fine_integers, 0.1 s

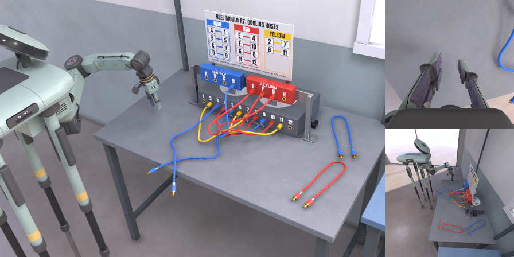R 631 -136 120, 15 -5 -99, -36 -93 -1, 30. Base. Camera -543 -1355 1210, 60 52 -60, 59 -80 -11
63061,-13581,12034,30589,-5636,2378,3045,0,0,0

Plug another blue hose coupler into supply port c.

59337,-17620,11215,29407,-10025,1492,3046,6,-21,0
